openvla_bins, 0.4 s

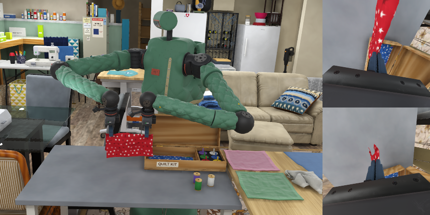R -266 140 1729, -6 88 47, -2 -47 88, 2. L -78 145 1735, -5 88 47, -2 -47 88, 2. Base. Camera 836, 5 -96 -28

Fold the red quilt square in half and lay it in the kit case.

176 123 154 136 129 128 3 176 123 154 136 128 128 3 128 128 128
